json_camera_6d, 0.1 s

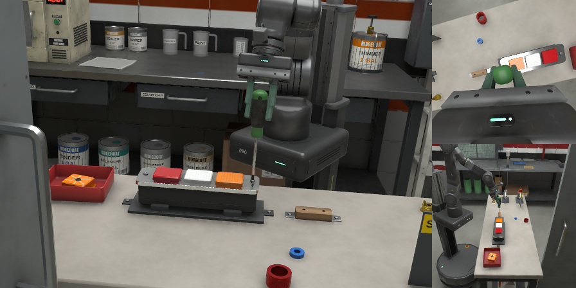R 89 -64 1055, -15 99 -4, -97 -14 21, 32. Base. Camera 546, 5 -93 -36
{"arm": {"position": [0.089, -0.064, 1.055], "rotation": [-0.201, -0.074, -0.977, -0.968, -0.137, 0.209], "gripper": 0.032}, "base": [0.000, 0.000, 0.000]}

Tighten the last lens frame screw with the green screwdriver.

{"arm": {"position": [0.089, -0.061, 1.057], "rotation": [-0.481, -0.124, -0.868, -0.836, -0.233, 0.496], "gripper": 0.023}, "base": [0.000, 0.000, 0.000]}
